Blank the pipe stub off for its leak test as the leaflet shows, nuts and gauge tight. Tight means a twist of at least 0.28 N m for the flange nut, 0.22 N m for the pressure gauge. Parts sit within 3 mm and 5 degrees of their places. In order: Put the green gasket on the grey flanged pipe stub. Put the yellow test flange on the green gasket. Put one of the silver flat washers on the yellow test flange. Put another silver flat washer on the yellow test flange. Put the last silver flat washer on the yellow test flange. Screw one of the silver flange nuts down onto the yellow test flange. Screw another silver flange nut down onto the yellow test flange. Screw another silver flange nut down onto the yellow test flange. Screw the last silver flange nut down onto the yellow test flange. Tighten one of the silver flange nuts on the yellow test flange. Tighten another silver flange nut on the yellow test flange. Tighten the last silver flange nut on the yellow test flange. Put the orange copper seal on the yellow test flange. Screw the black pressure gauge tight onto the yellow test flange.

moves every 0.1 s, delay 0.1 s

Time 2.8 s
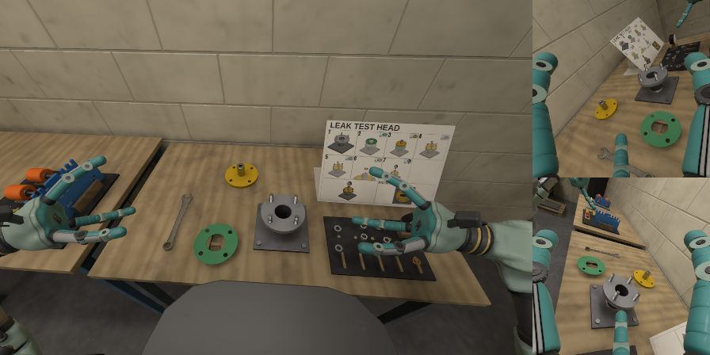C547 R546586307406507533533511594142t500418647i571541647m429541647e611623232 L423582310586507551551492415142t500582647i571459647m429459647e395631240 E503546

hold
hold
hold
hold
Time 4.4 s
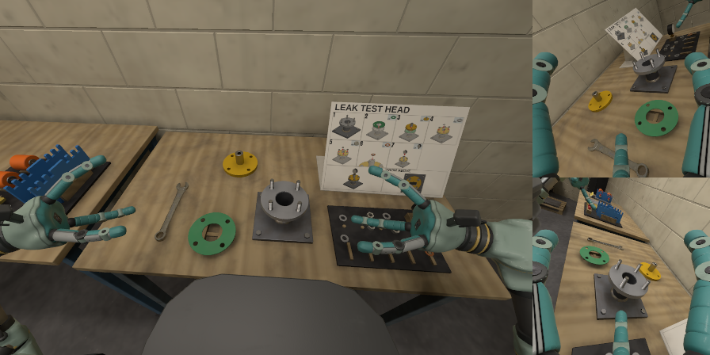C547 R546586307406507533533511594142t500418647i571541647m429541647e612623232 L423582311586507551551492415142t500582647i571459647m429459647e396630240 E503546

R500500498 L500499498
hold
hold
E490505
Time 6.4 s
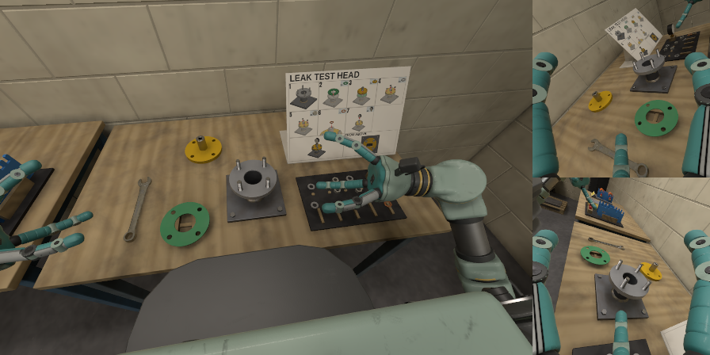C552 R528584317401508511512513598142t500418647i571541647m429541647e609621259 L408581295574507567567492427142t500582647i571459647m429459647e396629220 E492552

R484500501493495496500
R481501501492495494500
R479501501491495493500
R479502501490495491500
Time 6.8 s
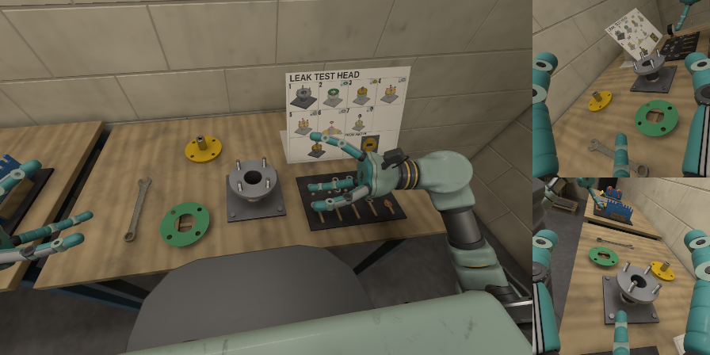C552 R522585317401515504508522597142t500418647i571541647m429541647e609618268 L408581295574507567567492427142t500582647i571459647m429459647e396629220 E492552

R478503501489496490500
R478505501489497488500
R479506501488498486500e500479537
R481507501488499485500e502474537
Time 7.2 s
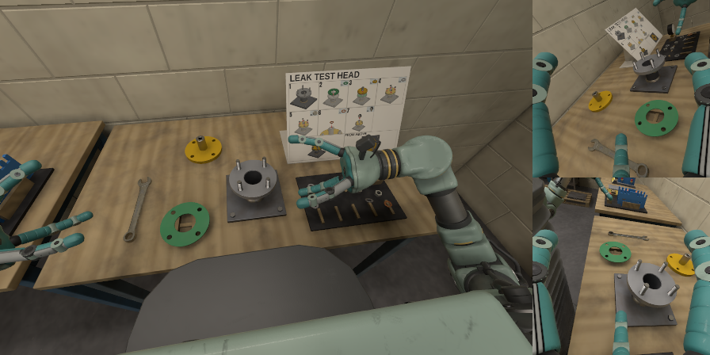C552 R514587318404528496506534594142t500418647i571541647m429541647e608612280 L408581295574507567567492427142t500582647i571459647m429459647e396629220 E492552

R484509502488501483500e503470537
R487511504488504482500e502469535
R490512506488506480500e502466535
R495514508489509479500e502464532
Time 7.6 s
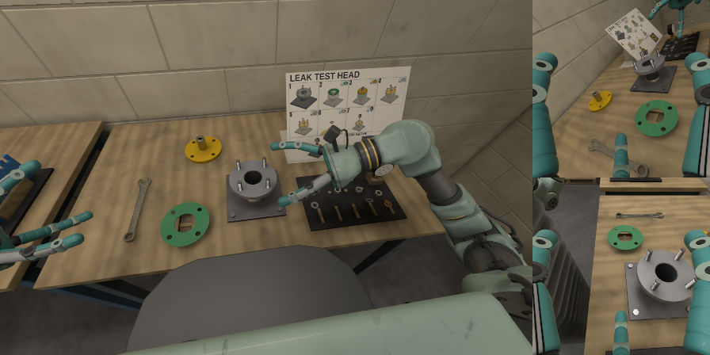C552 R508592319412547492517546587142t500418647i571541647m429541647e609601293 L408581295574507567567492427142t500582647i571459647m429459647e396629220 E492552

R499514510490511479500e503460530
R505515512491514479500e504458526
R510514515492517479500e505456523
R516513518494520479500e505456519
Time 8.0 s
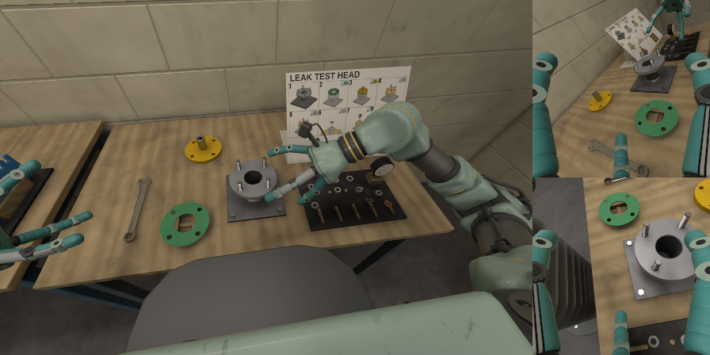C552 R508598323427568497542549577142t500418647i571541647m429541647e610586303 L408581295574507567567492427142t500582647i571459647m429459647e396629220 E492552

R521511520495522480500e506456515
R525510522497524481500e506455512
R529507523498526483500e507457508
R533505523499527485500e507459504
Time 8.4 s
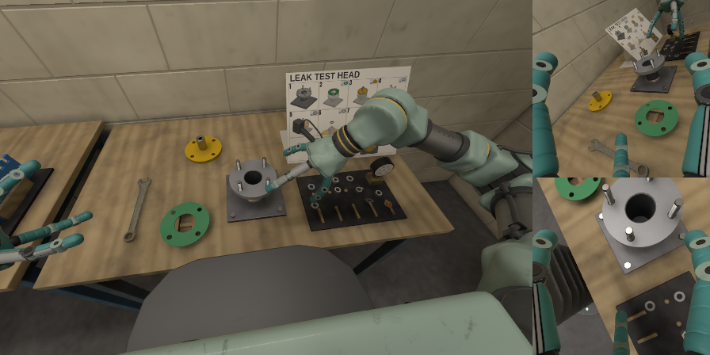C552 R516603331447584510572538557142t500418647i571541647m429541647e613570308 L408581295574507567567492427142t500582647i571459647m429459647e396629220 E492552

R536502523500527487500e508463500
R537500523502527488500e509464498
R538498522503527490500e506464497
R539496520504527491500e508467495
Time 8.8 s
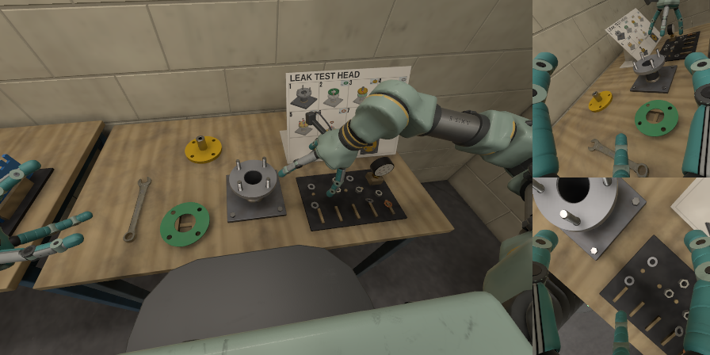C552 R530605341468591525593525529142t500418647i571541647m429541647e616557307 L408581295574507567567492427142t500582647i571459647m429459647e396629220 E492552

R539494519504526493500e507472493
R537493517505524494500e508477492
R535493515505522495500e507477492
R533493512505520496500e506481492
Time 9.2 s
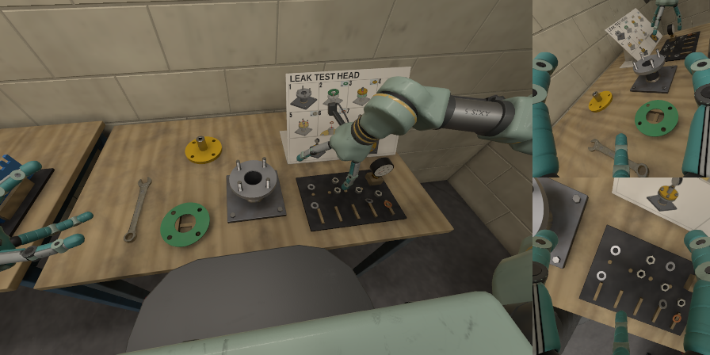C552 R544604348486592538599516499142t500418647i571541647m429541647e619548304 L408581295574507567567492427142t500582647i571459647m429459647e396629219 E492552

R529492510505518497500e506483492
R526492508505516498500e504487493
R522494506504514499500e503488494
R518494504503511499500e503491495
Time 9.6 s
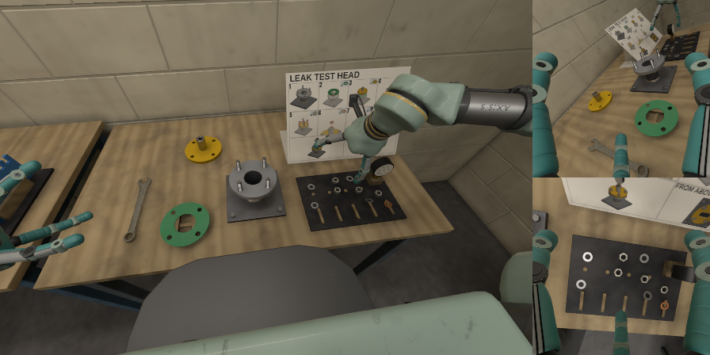C552 R555601353498589545596513477142t500418647i571541647m429541647e621542301 L408581295574507567567492427142t500582647i571459647m429459647e396629220 E492552

R514495503503509499500e502494497
R510496502502506499500e501494498
hold
R502498500501501500500
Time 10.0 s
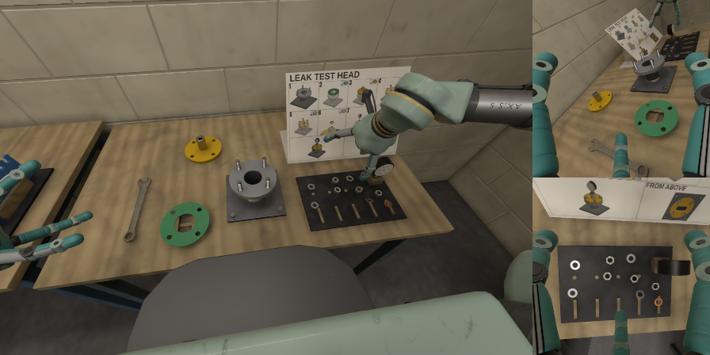C552 R560600354504588547594514468142t500418647i571541647m429541647e622539299 L408581295574507567567492427142t500582647i571459647m429459647e396629220 E492552

hold
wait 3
R500498498
hold
hold
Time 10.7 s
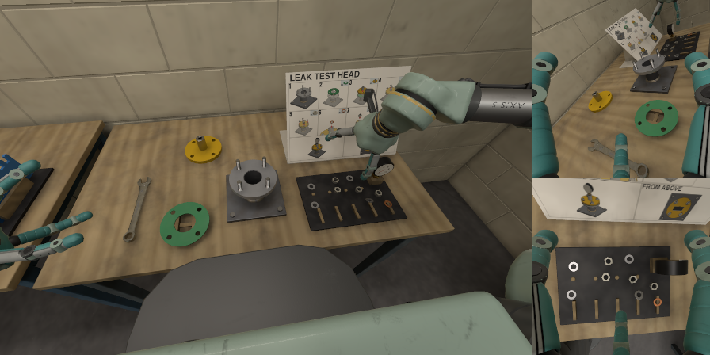C552 R560599354504588548593514467142t500418647i571541647m429541647e622539299 L408581295574507567567492427142t500582647i571459647m429459647e396629220 E492552

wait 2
L501499499
L502499501499501500500
L504498503498501499500
L507498506497502499500
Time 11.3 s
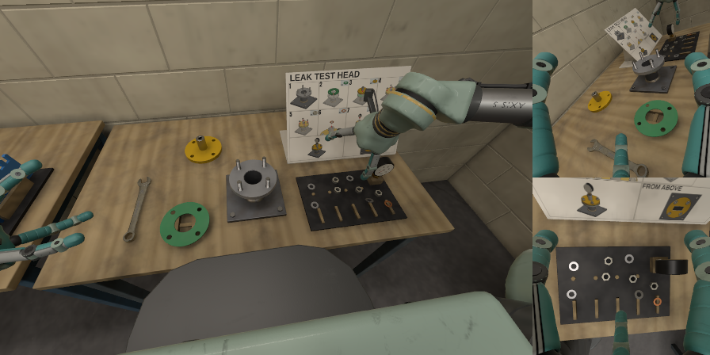C552 R560599354504588548593514467142t500418647i571541647m429541647e622539299 L409581295574508566567491426142t500582647i571459647m429459647e395628221 E492552

L511497508497503498500
L514497511495504498500
L517497513494505497500
L519496514493505497500
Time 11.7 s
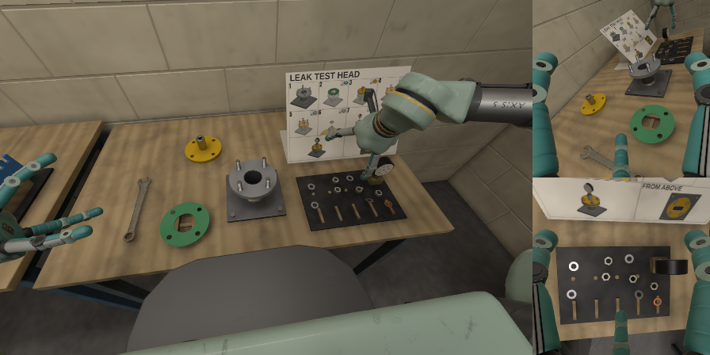C552 R560599354504588548593514467142t500418647i571541647m429541647e622539299 L414580299578509562563485424142t500582647i571459647m429459647e394628225 E492552

L522496515492506497500
L526495516490506498500
L529495517489506499500
L531495517488506499500
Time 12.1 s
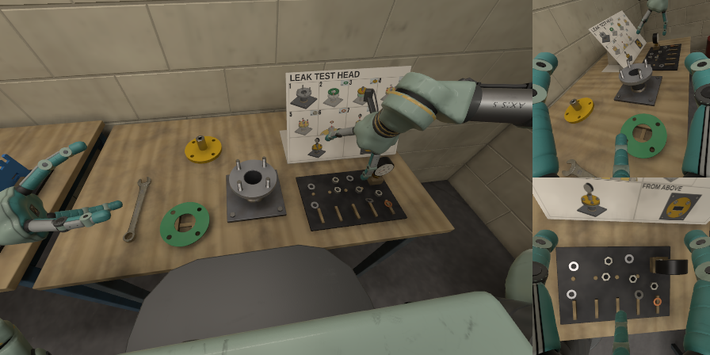C552 R560599354504588548593514467142t500418647i571541647m429541647e622539299 L423579305582514555556473422142t500582647i571459647m429459647e392626234 E492552

L533495517487507500500
L535495516486507500500
L537496515485506502500
L539497513484505502500
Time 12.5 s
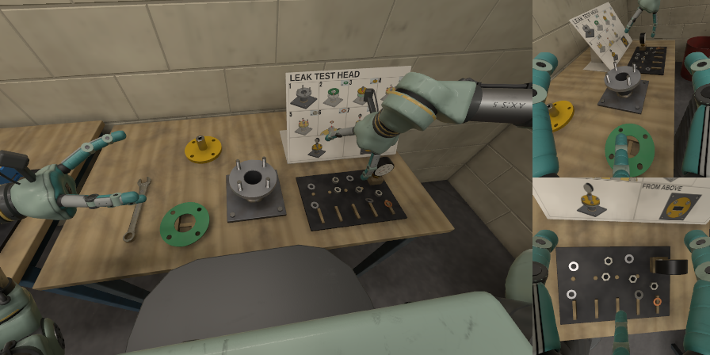C552 R560599354504588548593514467142t500418647i571541647m429541647e622539299 L436578311587523544550460423142t500582647i571459647m429459647e389622245 E492552

L539498511484504504500e494482535
L539499509483503505500e493479534
L538501508483502507500e491476533
L537503506483500508500e492475534
